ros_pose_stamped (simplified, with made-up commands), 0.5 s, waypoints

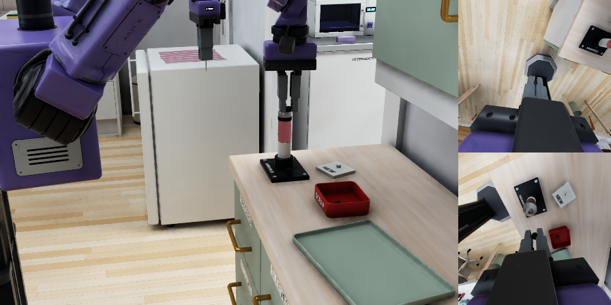R 495 -117 161, 0 0 -100, 96 -27 0, 12. L 403 157 217, 0 0 -100, 0 -100 0, 5. Base. Camera 90 -1077 467, 26 89 -36, 96 -29 -2
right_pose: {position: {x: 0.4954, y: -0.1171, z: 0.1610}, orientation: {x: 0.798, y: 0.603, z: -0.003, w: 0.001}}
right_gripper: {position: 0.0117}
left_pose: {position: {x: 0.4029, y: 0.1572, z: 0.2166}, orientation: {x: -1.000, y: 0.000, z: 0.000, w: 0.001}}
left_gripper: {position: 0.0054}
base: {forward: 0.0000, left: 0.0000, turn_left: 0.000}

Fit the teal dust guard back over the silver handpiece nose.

right_pose: {position: {x: 0.5085, y: -0.0700, z: 0.1687}, orientation: {x: 0.797, y: 0.603, z: 0.000, w: -0.001}}
right_gripper: {position: 0.0000}
left_gripper: {position: 0.0000}
base: {forward: 0.0001, left: 0.0000, turn_left: 0.000}
